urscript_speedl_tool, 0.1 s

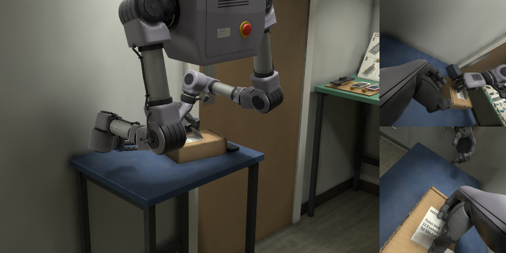R -17 718 1960, 22 97 13, -84 26 -47, 52, tips 10 -17 121, 21 48 122, 5 51 122, -11 52 120, -36 84 109. L -163 655 1803, 88 17 45, 48 -26 -84, 36, tips 15 -21 125, 23 -72 126, 5 -72 125, -13 -72 122, -33 -72 110. Base. Camera 796, 0 33 95, 100 0 0

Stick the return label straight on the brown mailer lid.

speedl(in_tool([0.000, 0.000, 0.000, 0.00, 0.00, 0.00]), a=5) # right
rq_move(103) # right
set_thumb([0.000, 0.000, 0.000]) # right
set_index([-0.001, 0.032, 0.006]) # right
set_middle([0.000, 0.012, 0.004]) # right
set_ring([0.000, 0.000, 0.000]) # right
set_little([0.000, 0.000, 0.000]) # right
speedl(in_tool([0.000, 0.000, 0.000, 0.00, 0.00, 0.00]), a=5) # left
rq_move(160) # left
set_thumb([0.000, 0.000, 0.000]) # left
set_index([0.000, 0.000, 0.000]) # left
set_middle([0.000, 0.000, 0.000]) # left
set_ring([0.000, 0.000, 0.000]) # left
set_little([0.000, 0.000, 0.000]) # left
set_base([0.000, 0.000, 0.00])
